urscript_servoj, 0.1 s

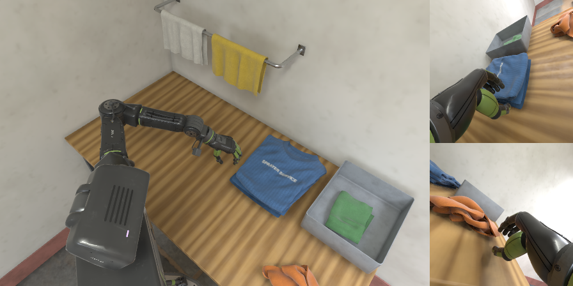R joints -12 46 -12 107 16 -1 25, 476 -269 839, 64 24 -73, 68 25 69, 36, tips 15 21 125, 21 72 125, 4 72 125, -12 73 121, -28 75 109. L joints 37 88 -44 120 79 -40 10, 440 332 975, 13 -7 -99, -90 41 -14, 39, tips 15 -20 124, 21 -74 125, 4 -74 125, -12 -74 122, -28 -76 109. Torso joints 433. Base. Camera 147 -311 1924, 22 61 -76, 94 -35 0
servoj([-0.2179, 0.8053, -0.2162, 1.8601, 0.2736, -0.0145, 0.4392]) # right
rq_move(159) # right
set_thumb([0.015, 0.021, 0.125]) # right
set_index([0.021, 0.072, 0.125]) # right
set_middle([0.004, 0.072, 0.125]) # right
set_ring([-0.012, 0.073, 0.121]) # right
set_little([-0.028, 0.075, 0.109]) # right
servoj([0.6494, 1.5324, -0.7619, 2.0868, 1.3757, -0.7029, 0.1708]) # left
rq_move(150) # left
set_thumb([0.015, -0.020, 0.124]) # left
set_index([0.021, -0.074, 0.125]) # left
set_middle([0.004, -0.074, 0.125]) # left
set_ring([-0.012, -0.074, 0.122]) # left
set_little([-0.028, -0.076, 0.109]) # left
set_torso([0.433])
set_base([0.000, 0.000, 0.0000])

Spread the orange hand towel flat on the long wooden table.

servoj([-0.1942, 0.8000, -0.2343, 1.8405, 0.2729, -0.0124, 0.4379]) # right
rq_move(158) # right
set_index([0.021, 0.073, 0.125]) # right
set_middle([0.004, 0.073, 0.125]) # right
set_thumb([0.015, -0.019, 0.124]) # left
set_ring([-0.012, -0.073, 0.122]) # left
set_base([0.000, 0.000, 0.0003])
